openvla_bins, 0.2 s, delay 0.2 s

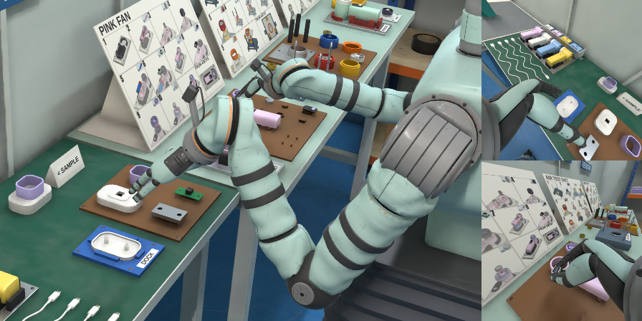R -7 -146 1895, -76 49 42, 16 -48 86, 5, tips 12 27 105, 13 51 106, 5 38 53. L -145 23 1377, -32 19 93, 69 -63 36, 81, tips 13 10 103, 18 -89 104, 3 -90 105. Base. Camera 897, 10 -86 -50

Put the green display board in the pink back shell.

124 147 96 127 134 132 0 128 128 128 128 128 128 128 128 128 128 128 128 128 128 128 255 128 128 128 128 128 128 128 128 128 128 128 128
